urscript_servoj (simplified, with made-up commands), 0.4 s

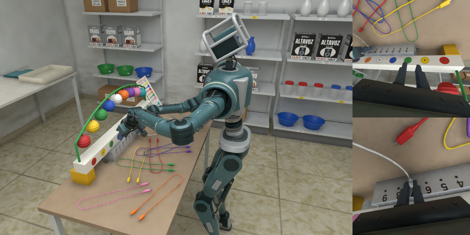R joints 41 -6 -50 68 1 -77 50, 578 42 52, 57 0 -82, -1 100 0, 11. L joints 82 79 -88 111 78 -51 14, 504 345 208, 54 -21 -82, 36 93 0, 23. Torso joints 461. Base. Camera -105 1307 890, 28 -84 -46, -95 -31 -1
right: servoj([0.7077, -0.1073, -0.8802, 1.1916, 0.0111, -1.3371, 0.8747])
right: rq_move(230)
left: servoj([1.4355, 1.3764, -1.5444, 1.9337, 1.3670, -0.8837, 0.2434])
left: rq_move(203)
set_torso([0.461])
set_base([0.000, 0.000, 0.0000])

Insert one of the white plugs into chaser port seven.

right: servoj([0.7086, -0.1055, -0.8790, 1.1912, 0.0125, -1.3356, 0.8729])
right: rq_move(204)
